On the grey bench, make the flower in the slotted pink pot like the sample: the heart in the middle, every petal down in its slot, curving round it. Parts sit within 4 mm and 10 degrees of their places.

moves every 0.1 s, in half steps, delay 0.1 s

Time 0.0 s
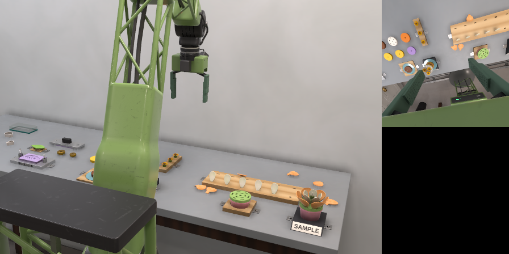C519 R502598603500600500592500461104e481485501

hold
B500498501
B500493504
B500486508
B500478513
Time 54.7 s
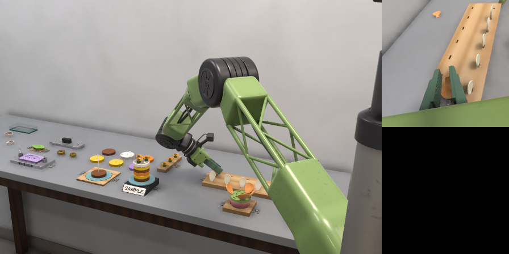C519 R535670612575565513518499402018e526563517

R500512500
R500506500502500499492
hold
R500502500
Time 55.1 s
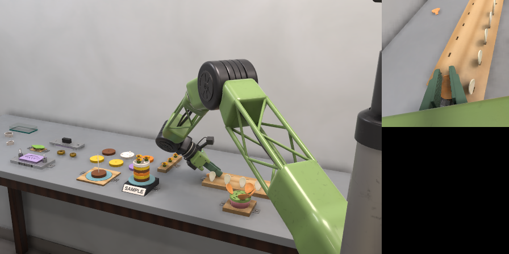C519 R535673612575564514518500402018e526565518

hold
R500498500498500501500
R495488498494502505500
R488478495488504511500
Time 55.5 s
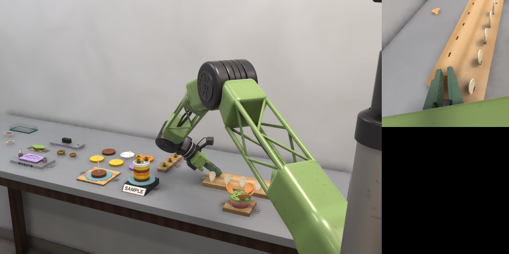C519 R535673612575565513518499402011e526565518

R474480488472506525500
R461492484459506539500
R454498481452502551500
R448502477448496560500
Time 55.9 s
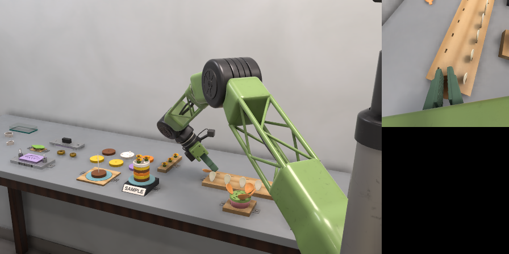C519 R529669610563578497516483403011e529564519

R449502479448492566500
R447506480451488572500
R449504479457484578500
R447506480462482584500
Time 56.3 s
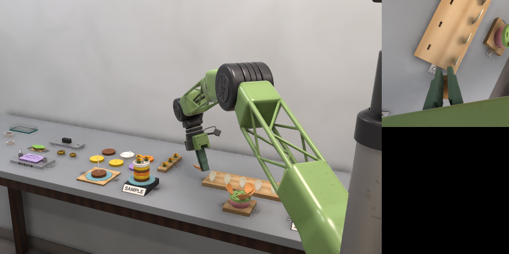C519 R518670605522592467536461415011e539568525

R448508481467484586500
R453510481473486583500
R458510483478488576500
R464510487484492566500
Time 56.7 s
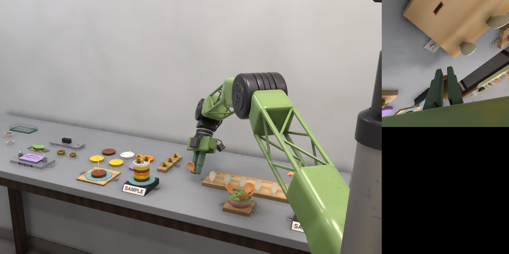C519 R507671601474579445567474431011e550576532

R473514491489496553500
R483516493492498538500
R489516496496498522500
hold
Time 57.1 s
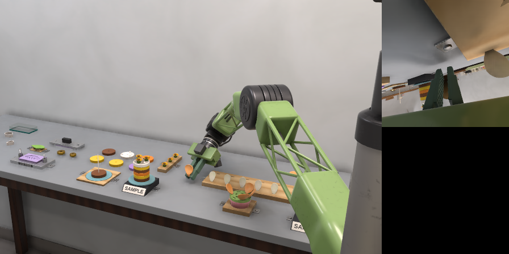C519 R501674599449559437576497436011e555585537

R499502498499500503500
hold
hold
hold
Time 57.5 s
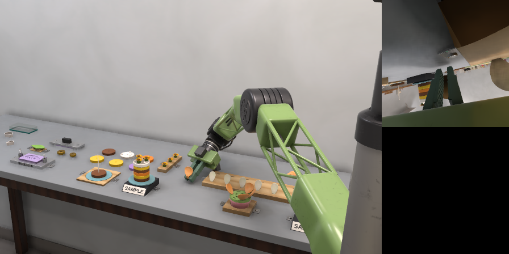C519 R501675599447556436577500436011e556587538

R500500500500500500540
R500500500500500500540
R500500500500500500540
R500500500500500500538
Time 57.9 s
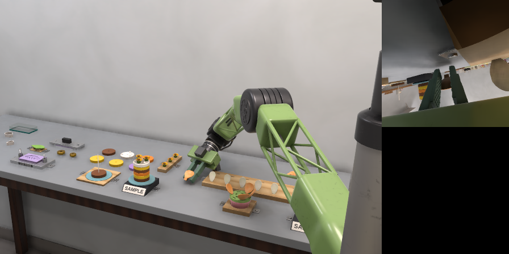C519 R501675599447556436577500436025e556587538

hold
hold
hold
R500498500
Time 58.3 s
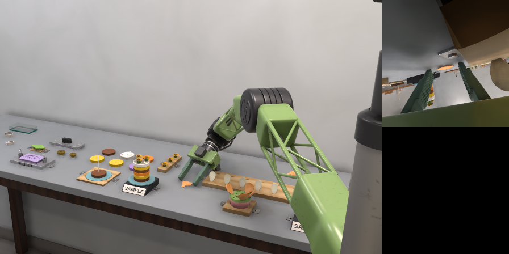C519 R501675599447556436577500436057e556587538

R500494500
R500486500
R500478500
R500466500
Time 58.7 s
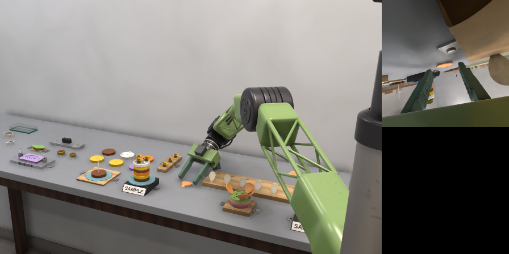C519 R501673598447556436577500436057e556586537

R500456500
R500460500
R500474500
R500488500
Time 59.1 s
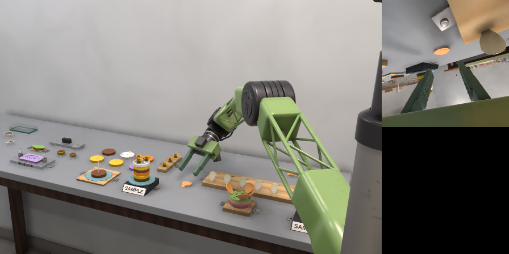C519 R501665598447556437577500436057e556582536

R500494500
hold
hold
R500500500508500494489
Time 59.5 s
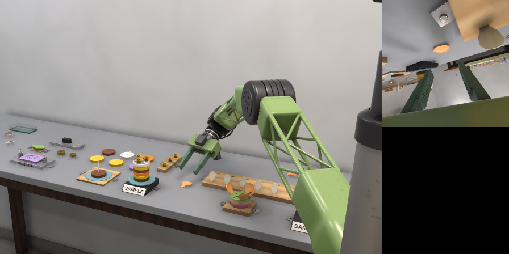C519 R501664599447556436577500436057e556581535

R499500498518498486500
R500504496528494479500
R500518496534492474500
R498522496536488473500
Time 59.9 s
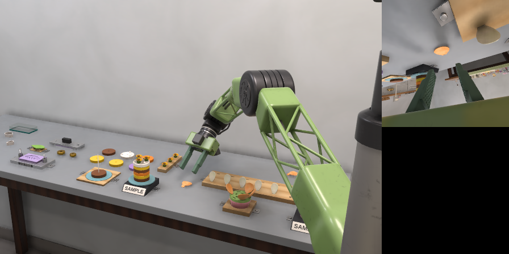C519 R501665598456571445579501438046e554573532

R499524498530488476500
R500528500520490483500
R502524499512494489500
R502514499
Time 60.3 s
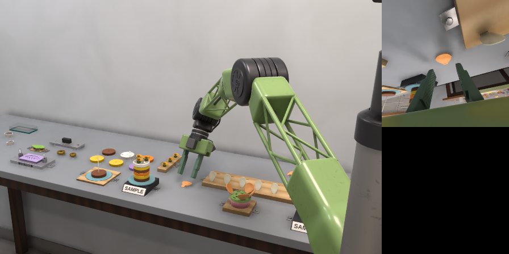C519 R501670598472586457583500445046e547564526

hold
hold
hold
R499510498
R499520498
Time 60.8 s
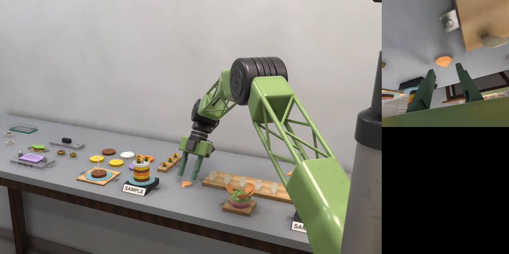C519 R501671598473587458583500445046e547564525

R500522500
R500518500
R500514500
R500510500502498499492
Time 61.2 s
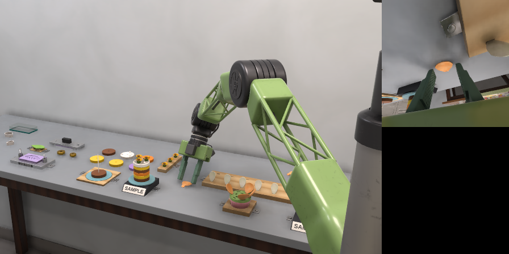C519 R501676597473587458583500445046e546566526

R500504500
R500500500500500500500
hold
R500498500
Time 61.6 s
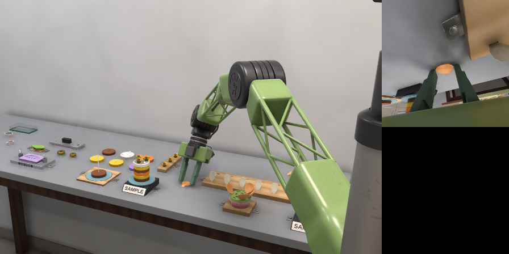C519 R500677597473587459584500445038e546566526

R503486501504500498500
R507474505509500491500
R520468512520502478500
R531472520531502469500
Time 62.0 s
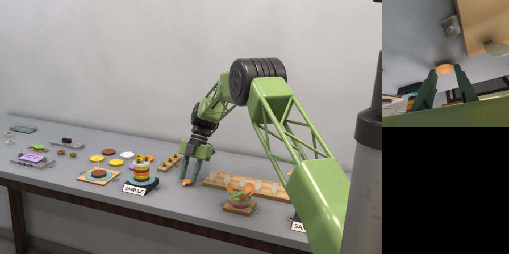C519 R501674598476589461584499445038e546563525

R545474527540500460500
R553478534548498453500
R554482536551494459500
R554484536550492466500
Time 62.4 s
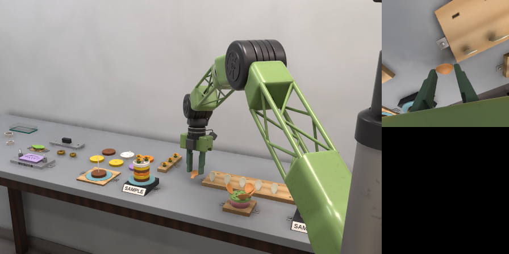C519 R510669604503599488582491444038e542550515

R554488536547490469500
R550490533544486476500
R551494535541482484500
R548498532536480491500
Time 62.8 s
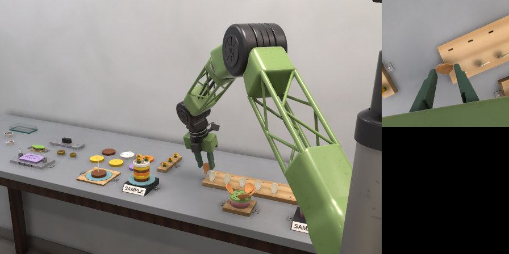C519 R522666611524594523584492447038e540540507

R541504528529480494500
R531508520520484499500
R521514514512490501500
R511510508507494501500
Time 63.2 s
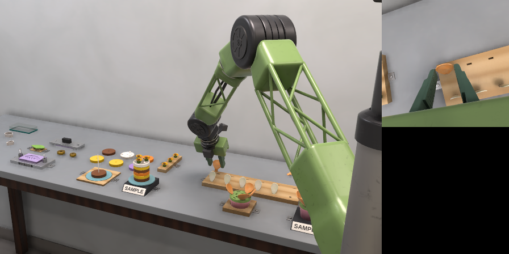C519 R530666617522586546591499458038e545536506

hold
R502500499
hold
hold
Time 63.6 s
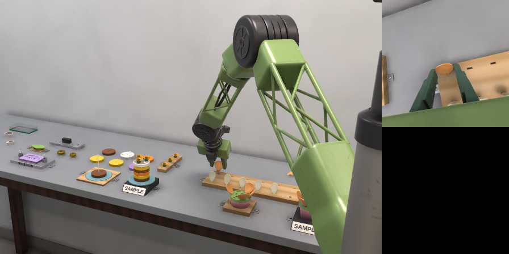C519 R532668618521584549592500461038e546536506

R500504500499500498500
R499506498501500497500
R499508498
R502508499
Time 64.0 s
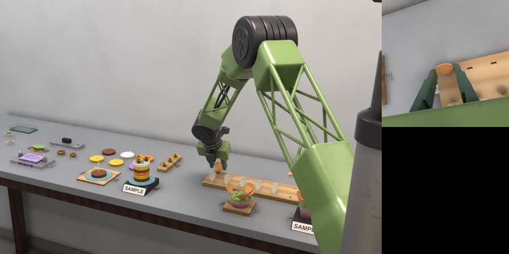C519 R532669618522584550592499461038e545536506

R501510502
R500510500
R499508498
R500506500
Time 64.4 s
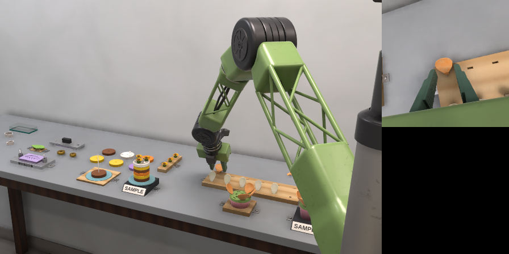C519 R532671618522584550592499461038e545537507

hold
hold
hold
hold
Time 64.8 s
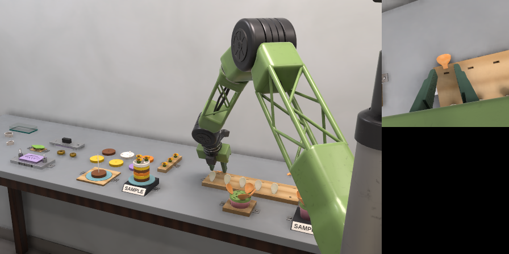C519 R532671618522584550592499461038e545538507

R500498500494492492508
R501496502489484483500
R503496501484476477500
R503496501478468471500
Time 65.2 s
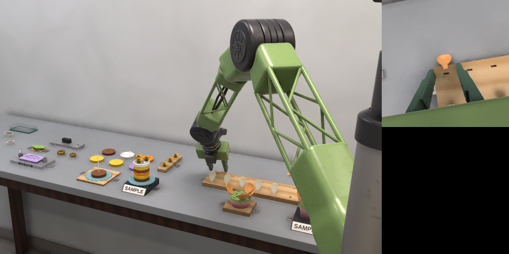C519 R532670618525585547594489469046e544538508

R502498504473464469500
R502500504469462471500
R504500503469462473500
R503498501466462477500
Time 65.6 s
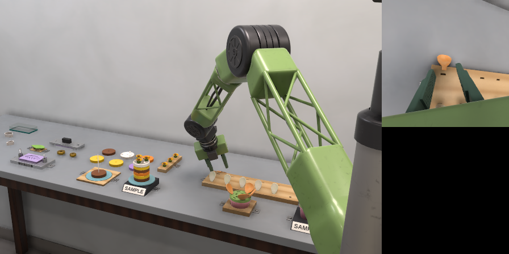C519 R533670618533587537594465500046e543542510

R501500502465460480500
R502500504464460482500
R502500504462458488500
R502500504462456492500
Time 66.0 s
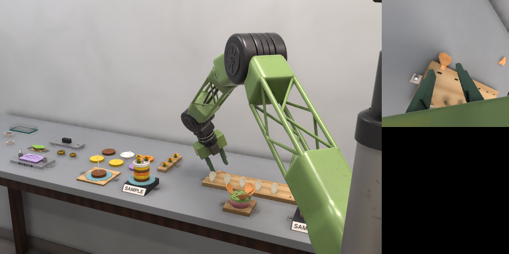C519 R533670619536590523582457538046e542547513

R503500501462456495500
R501502502461454498500
R502502504461452502500
R501500502461452506500
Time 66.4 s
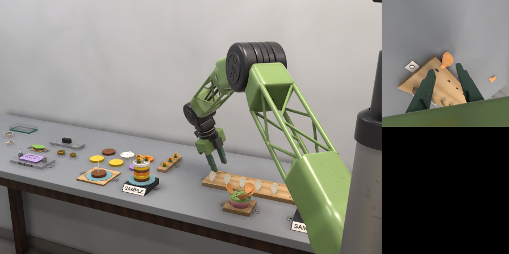C519 R533670619533594508561472574046e543553518

R501500502461450511500
R501500502463448514500
R502502504463446519500
R499502503465444524500
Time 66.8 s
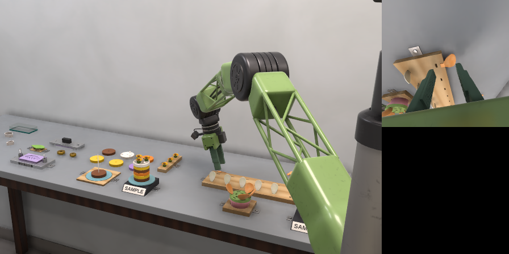C519 R534670620525596491529502596046e547560523

R501502502467444528500
R503500501469442531500
R500504504471440535500
R499502503474440538500
